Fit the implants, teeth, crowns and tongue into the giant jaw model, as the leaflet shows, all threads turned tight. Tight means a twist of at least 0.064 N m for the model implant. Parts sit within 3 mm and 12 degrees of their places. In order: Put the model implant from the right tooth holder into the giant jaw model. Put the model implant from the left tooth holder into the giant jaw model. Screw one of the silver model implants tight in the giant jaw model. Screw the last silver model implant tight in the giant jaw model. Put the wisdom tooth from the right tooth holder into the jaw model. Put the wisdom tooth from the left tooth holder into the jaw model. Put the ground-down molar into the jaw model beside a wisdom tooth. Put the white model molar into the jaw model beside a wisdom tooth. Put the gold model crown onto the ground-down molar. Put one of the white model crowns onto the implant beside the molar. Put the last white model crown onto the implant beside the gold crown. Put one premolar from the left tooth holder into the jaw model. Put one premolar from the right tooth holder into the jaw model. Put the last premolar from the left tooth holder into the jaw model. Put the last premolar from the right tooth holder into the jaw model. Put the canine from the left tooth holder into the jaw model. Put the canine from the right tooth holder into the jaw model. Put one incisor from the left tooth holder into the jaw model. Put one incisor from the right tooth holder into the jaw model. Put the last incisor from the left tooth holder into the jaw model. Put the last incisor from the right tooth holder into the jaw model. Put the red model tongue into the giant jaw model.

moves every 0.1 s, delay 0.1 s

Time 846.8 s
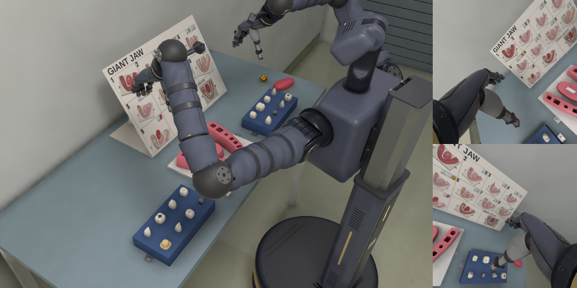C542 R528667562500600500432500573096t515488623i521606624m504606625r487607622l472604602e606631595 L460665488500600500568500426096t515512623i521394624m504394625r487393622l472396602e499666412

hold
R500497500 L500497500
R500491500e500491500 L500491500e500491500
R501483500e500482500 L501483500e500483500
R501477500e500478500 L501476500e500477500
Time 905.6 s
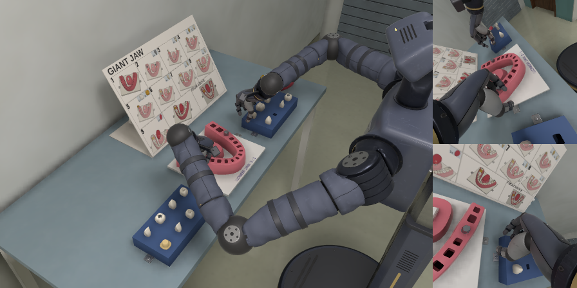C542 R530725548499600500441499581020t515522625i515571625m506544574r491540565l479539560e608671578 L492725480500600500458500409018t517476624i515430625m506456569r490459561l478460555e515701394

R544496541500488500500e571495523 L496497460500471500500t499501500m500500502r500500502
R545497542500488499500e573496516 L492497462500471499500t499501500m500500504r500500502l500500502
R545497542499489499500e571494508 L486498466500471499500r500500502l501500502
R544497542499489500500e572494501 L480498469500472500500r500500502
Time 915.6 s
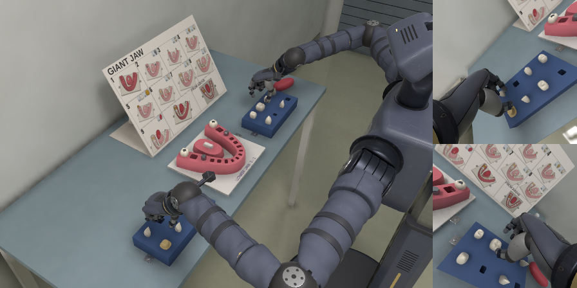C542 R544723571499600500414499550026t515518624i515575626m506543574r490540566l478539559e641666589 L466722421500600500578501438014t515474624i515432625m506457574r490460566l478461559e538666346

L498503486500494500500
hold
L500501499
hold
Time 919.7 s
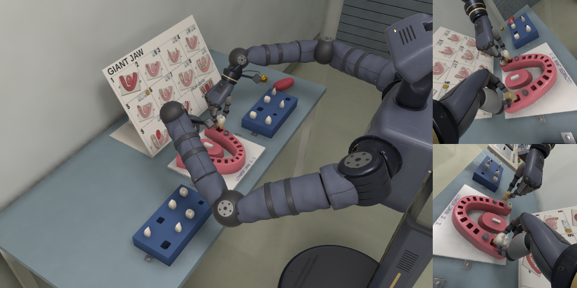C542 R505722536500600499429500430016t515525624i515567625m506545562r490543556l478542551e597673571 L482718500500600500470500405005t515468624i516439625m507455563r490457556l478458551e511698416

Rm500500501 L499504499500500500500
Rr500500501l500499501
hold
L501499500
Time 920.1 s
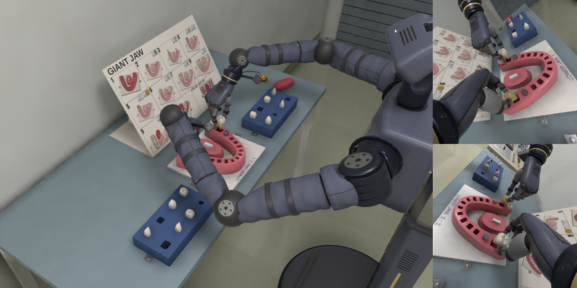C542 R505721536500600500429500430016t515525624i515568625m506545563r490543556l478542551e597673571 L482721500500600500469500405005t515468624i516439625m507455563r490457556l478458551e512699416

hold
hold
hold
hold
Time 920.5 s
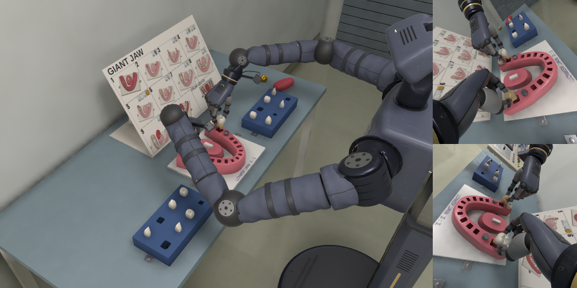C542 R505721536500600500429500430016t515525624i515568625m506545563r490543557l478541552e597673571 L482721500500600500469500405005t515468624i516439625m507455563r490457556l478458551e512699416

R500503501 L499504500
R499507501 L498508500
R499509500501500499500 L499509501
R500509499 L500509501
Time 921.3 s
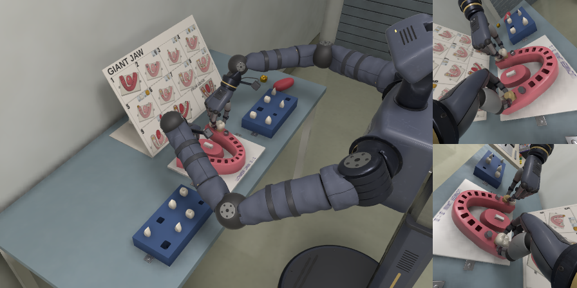C542 R504729536500600500429500430016t515525624i515568625m506545563r490543557l478541552e597676570 L482728501500600500469500405005t515468624i516439625m507455563r490457556l478458551e513701416

R500507500t500502500i500498500 L500507499t501496499i501504499
Rt500499500i500501500 L500502500500499500500t500501500i500499500
Rt500498500i500502500 Lt500502500i500498500
Rt500497500i500503500 Lt500503500i500497500
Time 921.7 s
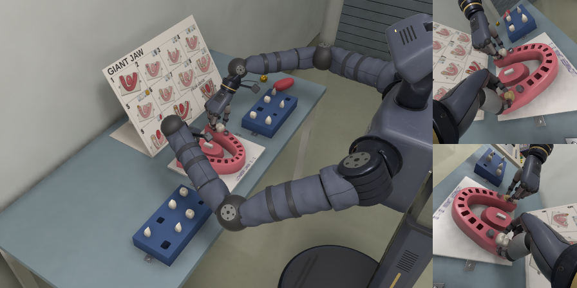C542 R504731536500600500429500430019t515523624i515569626m506545563r490543557l478541552e597678570 L482731501500600500470500405008t515469624i516437626m507455563r490457556l478458551e513703416

Rt500496500i500504500 Lt500504500i500496500
Rt500496500i500505500m500499505r500500503l500499502 Lt500504500m500501505r500502504l500502504
Rm500498507r500498506l501498506 Li499498500m500502507r500501504l500501503
Rm500499507r500499503 Lm500501507r500502507l500502505
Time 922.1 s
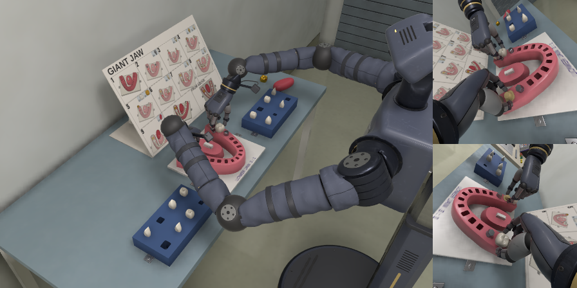C542 R504731536500600500429500430025t515519624i515574626m506544566r490543559l478540553e597678570 L482731501500600500470500405014t515473624i516433626m507456566r490458558l478460553e513703416

R501498500m500500505r500497504l500500503 L501498499m500500505l500500503
R501488500m500500504r500498504l500500502e501490502 L503489498m500499504r500501505l500500503
R501477503500501500500t500499500 L508478495t500497500i500503499m499499504l501501503
R506475519500508500500l500500502 L520471487t501496500i501506499m499500502l501501502
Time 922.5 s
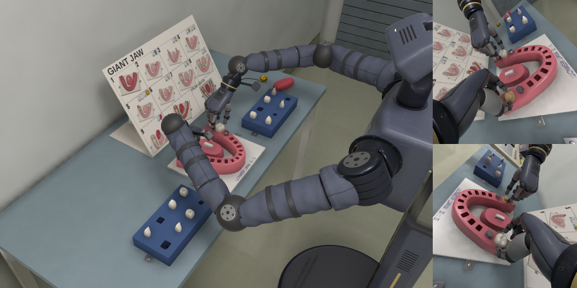C542 R504727536500600500428500430026t515518624i515575626m506543573r490540564l478539558e597676571 L483727500500600500470500405014t515474624i515432626m507457573r490460565l478460557e513702415

R512479536500516500500r500501501 L531470479t500498500i500503500m500500501l501501502
R516487549500522500500 L536472477t500496499i500505499l500500501
R518497555500525500500l501500500e535490521 L536475478t500501500i500499500
R518503557500526500500e533491518 L528482482t500501500
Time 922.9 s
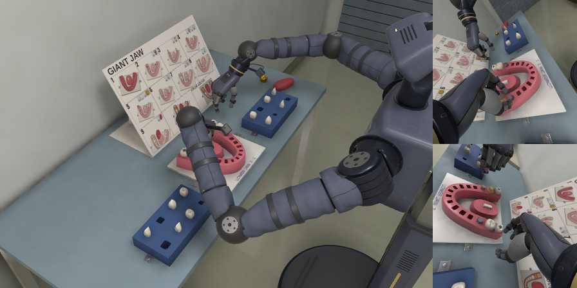C542 R510720553500600500413501451026t515518624i515576626m506543574r490540566l478539559e606671577 L496715491500600500470500405007t515470624i515438625m506457574r490460566l479461560e513701405

R517504556500526500500e529495514 L518490488
R518504555500525500500e530496512 L508495494
R521505556500525500500e528496510 Le499498498
R523504555500526500500e527496509
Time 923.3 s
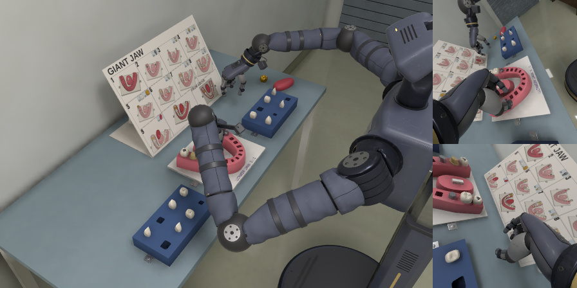C542 R518722578500600500401500489026t515518624i515576626m506543574r490541566l479539559e619668584 L503711487500600500470500405010t515471624i516436625m507457574r490460566l479461560e514701399

R525504553500526500500
R528504551501526500500 L501500500
R530503551501526500500
R532504550500525500500e523496504
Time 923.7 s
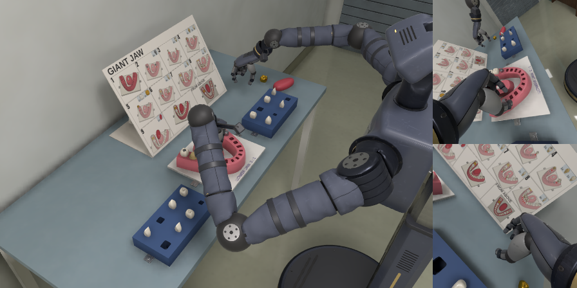C542 R530724602500600500404500529026t515518624i515576626m506543574r490541566l479539559e631667588 L503711487500600500470500405010t515471624i516436625m507457574r490460566l479461560e513701399

R533505549500525500500
R533504548501526500500
R533506547501526500500
R530510544500523500500
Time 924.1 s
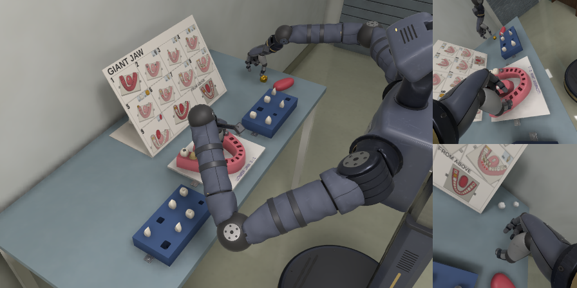C542 R545726624500600500423500564026t515518624i515576626m506543574r490541566l479539559e641666589 L503711487500600500470500405010t515471624i516436625m507457574r490460566l479461560e514700399

R526515537500519499500
R516517523500512499500e499504500
R507516510501506500500e498503500
R502510503e499502500
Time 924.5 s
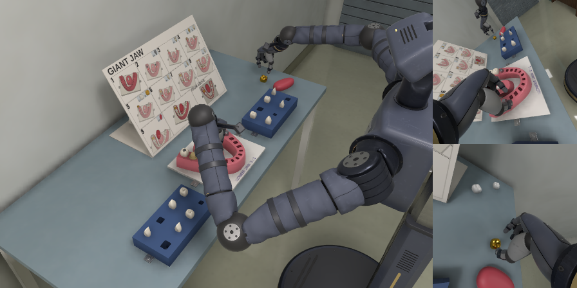C542 R554732638500600500441500580026t515518624i515576626m506543574r490541566l479539559e643668589 L503711487500600500470500405010t515471624i516436625m507457574r490460566l479461560e514700399

hold
hold
hold
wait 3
R500503500500494500500
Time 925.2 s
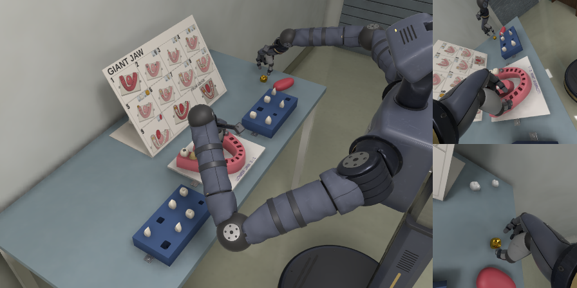C542 R554734638500600501441499581026t515518624i515576626m506543574r490541566l479539559e643669589 L503711487500600500470500405010t515471624i516436625m507457574r490460566l479461560e513700399

R500506501499488500500
R502509502499485500500
R502509502500483500500
R501509502500485500500
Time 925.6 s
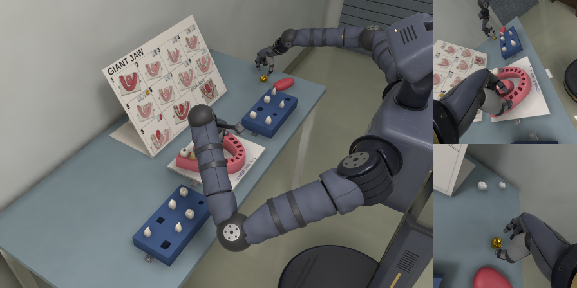C542 R554736638500600500430500571026t515518624i515576626m506543574r490541566l479539559e643670589 L503711487500600500470500405010t515471624i516436625m507457574r490460566l479461560e514700399

R500509501500488500500
R500510500500489500500
R500511500500489501500t500504500i500495500
R500512500500490500500t500505500
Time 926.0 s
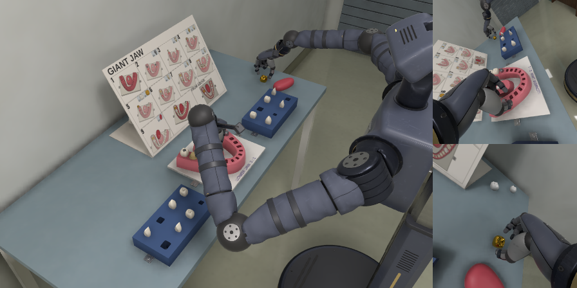C542 R555741639500600500417500555026t515518624i515576626m506543574r490541566l479539559e643673589 L503711487500600500470500405010t515471624i516436625m507457574r490460566l479461560e514700399

R500510500500492500500t500505500i500494500
R500506499500495500500t500504500i500494500
Rt500504500i500494500
Rt500504500i500494500
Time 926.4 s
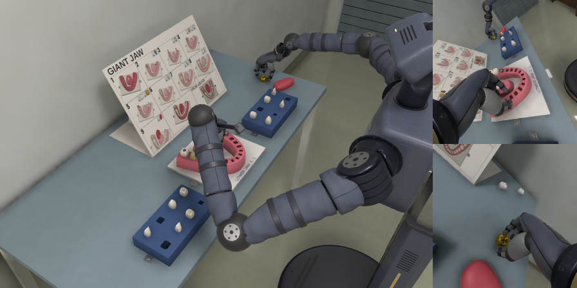C542 R555745639500600500411500545018t515523624i515569626m506543574r490541566l479539559e642677588 L503711487500600500470500405010t515471624i516436625m507457574r490460566l479461560e514700399

Rt500503499i500495499
Rt501510498i502489497m500500498r500500498l500500498
Rt502516496i503484495m500500497r500500497
R500498500t501518496i502484495m500500497l500500497
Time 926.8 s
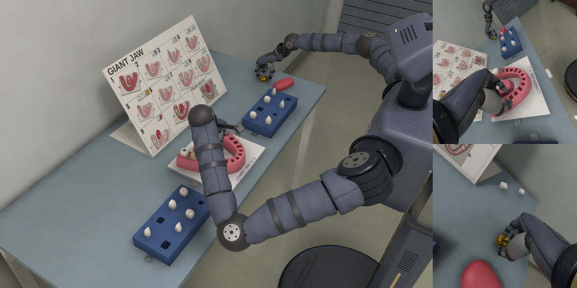C542 R555745639500600500410500545016t515524624i515566626m507543573r490541565l479539559e642677588 L503711487500600500470500405010t515471624i516436625m507457574r490460566l479461560e514700399

R500488497t501519495i502483495m500500497r500500497
R498477492500498500500m500500497l501501498
R494474475500493500500t501513497i502488497m500500497r499500497l501501498e510486502
R490477457500488500500t501508499i501492498m500500497r499500497l500501498e512486502
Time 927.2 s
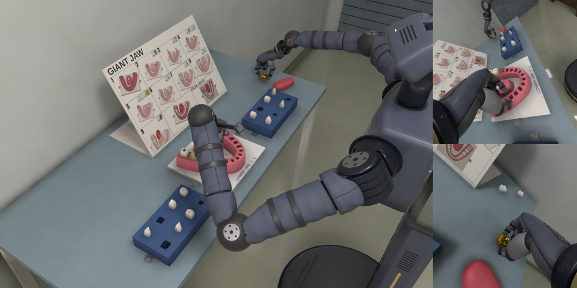C542 R554740637500600500410500543014t515525624i515566626m507543569r491540562l479540556e644675589 L503711487500600500470500405010t515471624i516436625m507457574r490460566l479461560e513700399

R487483447500485500500t501509498i501491497m500500497l500500498e510490501
R486488443500484500500t501511498i501489497m500500497r500501497l500500498e507496500
R485491441499484500500t501513497i502487497l500501498e502496500
R486492441499483500500t501515496i502486496m500501498e498497500
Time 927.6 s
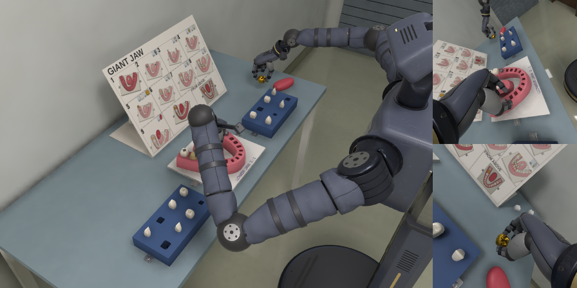C542 R549732615500600501403500524015t515524624i515566625m507543565r490541558l479541553e648670589 L503711487500600500470500405010t515471624i516436625m507457574r490460566l479461560e514700399

R486491441499483500500t501517496i502484496r500501499l500501499e494498500
R486491441500484500500t502518495i503482494m500501499e489497500
R485492441500484500500t501518495m500501499r500501499l500500499e485496500
R485491441499483500500t501512497i502487496r500501499 Le500499499
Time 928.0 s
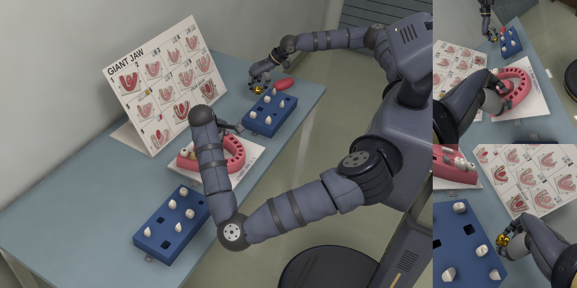C542 R543728589500600500400500499015t515525624i515566626m507544563r490542557l478542551e645669589 L503711487500600500470500405010t515471624i516436625m507457574r490460566l479461560e514700399

R486491441499483500500t500510498i501490497e479499498
R488491441500484500500t501509498i501491498
R490493440500484499500i501492498
R490490441499483500500m500500501
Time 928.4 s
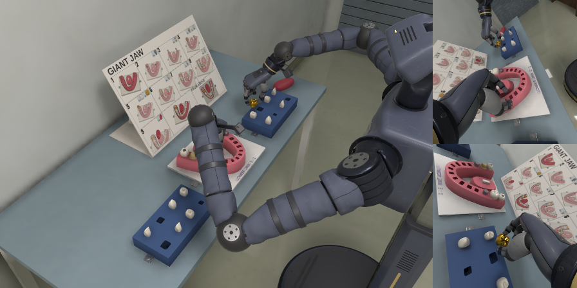C542 R537725563500600500404500473016t515524624i515566625m507545563r490543556l478542551e636668589 L503711487500600500470500405010t515471624i516436625m507457574r490460566l479461560e513701399

R493492440499483500500r500500501l501500501
R495492440500484500500e471496492
R496491440500484500500e468493490
R497491439499484500500e466495487
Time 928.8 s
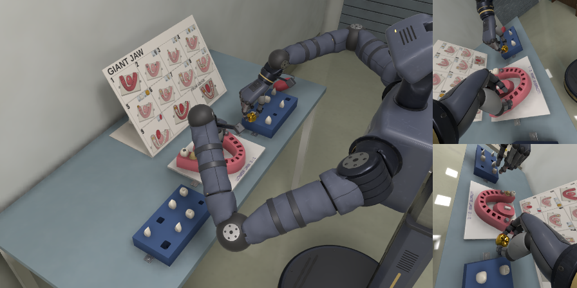C542 R533721536500600501413500450016t515525624i515566626m507545563r490543557l478542551e624667586 L503711487500600500470500405010t515471624i516436625m507457574r490460566l479461560e513700399

R497492440499484500500e464498484
R497491440500483500500t500508499e464496483
R498492440500483500500
R498491440500484500500
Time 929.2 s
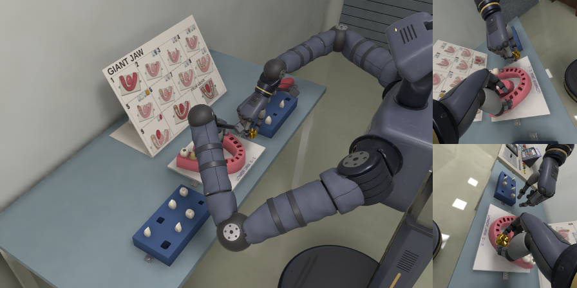C542 R532717509500600500429501430016t515524624i515566626m507545563r490543557l479542552e608665579 L503711487500600500470500405010t515471624i516436625m507457574r490460566l479461560e514700399

R498491440499484500500
R497491440499484501500e462499468
R498492444500485500500e466497466 Le500499499
R498493450500486500500e470498466
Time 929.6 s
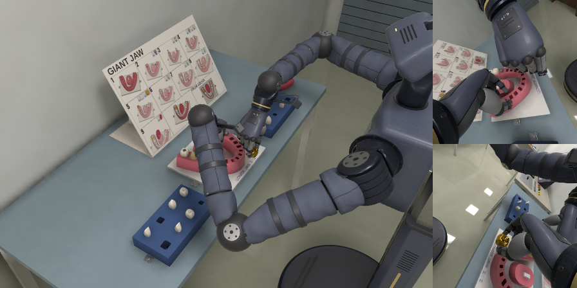C542 R530713482500600500449500414016t515524625i515566625m507545563r490543557l479542552e591664566 L503711487500600500470500405010t515471624i516436625m507457574r490460566l479461560e514700399

R499495462499490500500e479501474
R499496475499494501500e486500481
R500498488500497501500t500509498
hold
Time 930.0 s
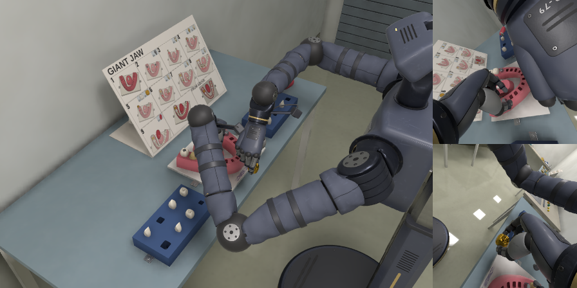C542 R530711465500600500463500407016t515524625i515566625m507545563r490543557l479542552e581664554 L503711487500600500470500405010t515471624i516436625m507457574r490460566l479461560e514700399

R500500501499500500500
hold
hold
hold
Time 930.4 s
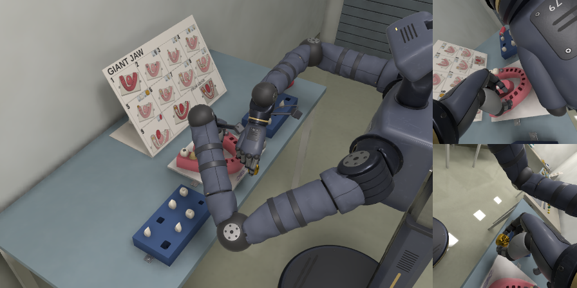C542 R530711464500600500464500407016t515524625i515566625m507545563r490543557l479542552e580664553 L503711487500600500470500405010t515471624i516436625m507457574r490460566l479461560e514700399

hold
B503500496
B511500484
B523499467
R498501504 L498502504 B534499451
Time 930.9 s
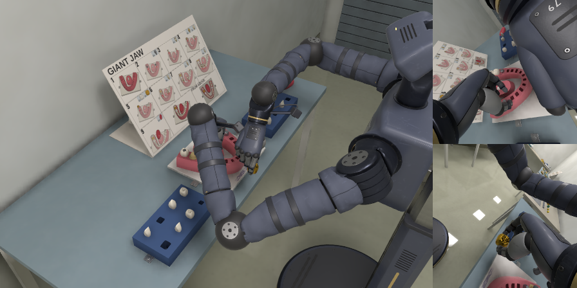C542 R529710466500600500462500407016t515524625i515566625m507545563r490543557l479542552e580664556 L502710489500600500468500405010t515471624i516436625m507457574r490460566l479461560e511700402

B541498441
L499501504 B546497434
B547497433
R502499500 B544497439
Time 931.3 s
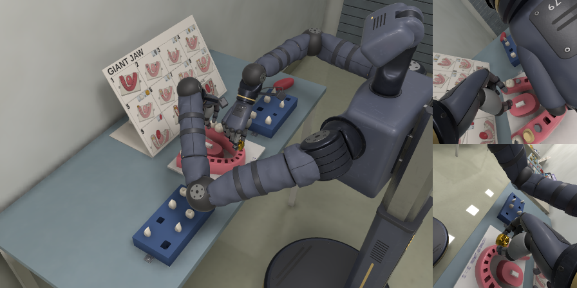C542 R519711496500600500447500415016t515524625i515566625m507545563r490543557l479542552e586664574 L497711523500600500452500412010t515471624i516436625m507457574r490460566l479461560e491700435

B538498447
B530499459
R501499497501500500500 L501499497 B519499474
L501498496 B508499491
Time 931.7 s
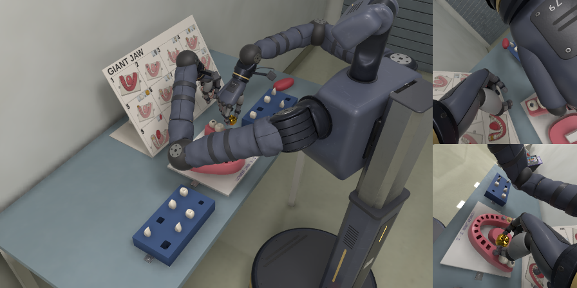C542 R514711525500600499434499425016t515524625i515566625m507545563r490543557l479542552e593664590 L497711555500600499438500421010t515471624i516436625m507457574r490460566l479461560e477699469

L501498495 B505500509
L500498496 B509500526
R498500499 B515500541
L496502502 B521501554
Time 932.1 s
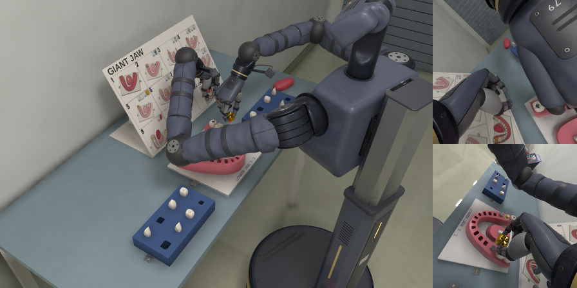C542 R512710525500600500435500424016t515524625i515566625m507545563r490543557l479542552e589664593 L495710555500600500439500420010t515471624i516435625m507457574r490460566l479461560e474699470

B525501563
R499500498 L499500498 B526501567
R500499498500499500500 B527501568
R501499499 B526501567
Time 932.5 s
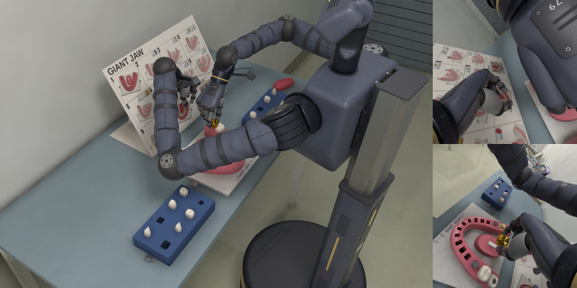C542 R497711516500600500450500414016t515524625i515566625m507545563r490543557l479542552e561664596 L474711542500600500455500411010t515471624i516435625m507457574r490460566l479461560e471699454

B523501560
B519501549
B514500535
L502499501 B507500518
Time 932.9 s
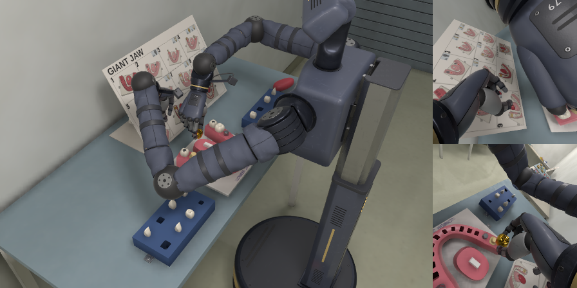C542 R485711503500600500467500406016t515524625i515566625m507545563r490543557l479542552e534664594 L458711525501600500472500404010t515471624i516435625m507457574r490460566l479461560e471699438

R502499501
R502499502
R501500502500501500500 L502499501
hold
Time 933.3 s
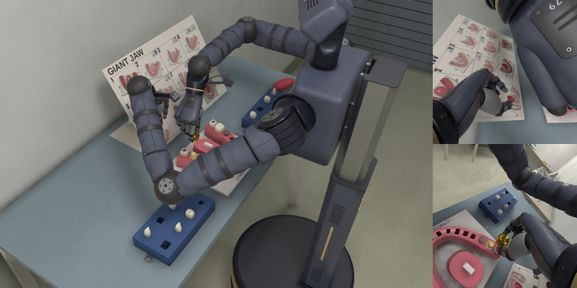C542 R484711501500600500470500405016t515524625i515566625m507545563r490543557l479542552e529664593 L456711522500600500475500403010t515471624i516435625m507457574r490460566l479461560e471700435

hold
hold
R501499500
hold
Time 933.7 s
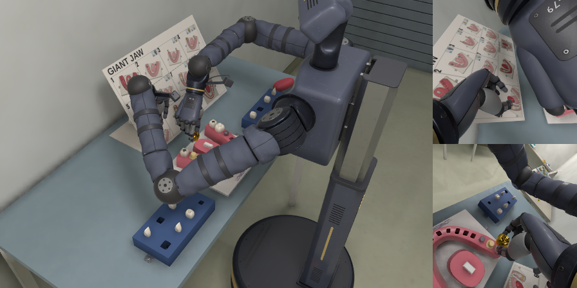C542 R484711501500600500469500405016t515524625i515566625m507545563r490543557l479542552e529664593 L456711522500600500475500403010t515471624i516435625m507457574r490460566l479461560e471700435

hold
hold
R499508499 L495501494500494500500t500507500i499493500
R498518499 L489502487500487500500
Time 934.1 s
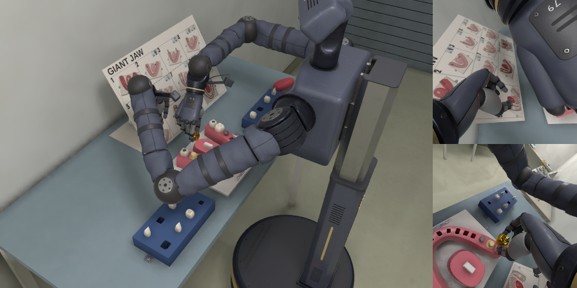C542 R484711501500600500469500405016t515524625i515566625m507545563r490543557l479542552e529664593 L456711522500600500476500403010t515471624i516435625m507457574r490460566l479461560e471700435

R498525498 L484503479500480500500
R497527498 L479504473500474500500
R498523499 L477505470500471500500
R499516499 L476505470500470500500
